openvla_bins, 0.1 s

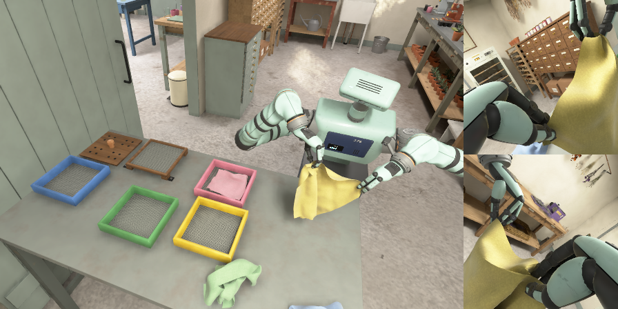R 249 27 822, 11 90 42, 51 31 -80, 0, tips 13 33 103, 17 45 105, 3 46 104. L 396 101 819, -50 65 57, 63 -17 75, 0, tips 12 -35 105, 19 -41 105, 4 -41 105. Base. Camera 858, 4 -77 -63

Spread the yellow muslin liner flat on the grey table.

127 129 129 126 137 135 0 128 128 128 128 128 128 128 128 128 129 125 125 120 130 120 0 128 128 128 128 128 128 128 128 128 128 128 128
